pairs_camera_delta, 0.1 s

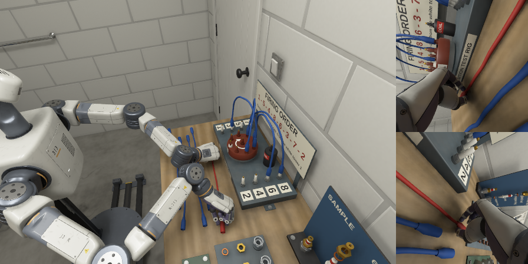R 87 322 745, 3 96 27, 100 0 -10, 7, tips 15 32 124, 15 64 125, 7 44 74, -10 40 66, -22 39 59. L 66 116 977, 12 15 98, -97 23 8, 4, tips 13 -32 125, 16 -59 126, 7 -44 74, -10 -40 66, -21 -39 60. Base. Camera 1580, -10 -74 -67

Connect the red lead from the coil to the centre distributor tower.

R: position x=+0 y=+2 z=+1 rotation rx=+0.0 ry=-0.2 rz=+0.2 grip=-5 thumb thumb_x=+0 thumb_y=+3 thumb_z=+0 index index_x=+0 index_y=-5 index_z=+0 middle middle_x=+0 middle_y=+0 middle_z=-1 ring ring_x=+0 ring_y=+0 ring_z=+0 little little_x=+0 little_y=+0 little_z=+0 | L: position x=+1 y=+1 z=+1 grip=-4 thumb thumb_x=+3 thumb_y=-7 thumb_z=-2 index index_x=+1 index_y=+7 index_z=-2 middle middle_x=+0 middle_y=+0 middle_z=+0 ring ring_x=+0 ring_y=+0 ring_z=+0 little little_x=+0 little_y=+0 little_z=+0 | base forward=+0 left=+0 turn_left=+0.0
